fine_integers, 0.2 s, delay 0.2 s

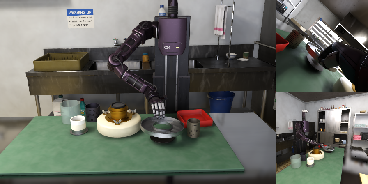R 523 -52 76, 60 19 -77, 74 23 63, 0, tips 15 40 101, 18 49 105, 5 47 104, -11 47 102, -22 47 92. Base. Camera 1684 -24 601, -94 -12 -32, -12 99 -2
52350,-5169,7584,15621,21228,7646,0,1470,4001,10099,1797,4889,10471,459,4699,10424,-1071,4663,10221,-2155,4740,9153,0,0,0

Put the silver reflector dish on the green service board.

52184,-5078,3824,15366,20898,8076,0,1093,5956,8978,1663,3154,9621,444,3790,9868,-980,4018,9931,-2135,4688,9142,-4,0,-1
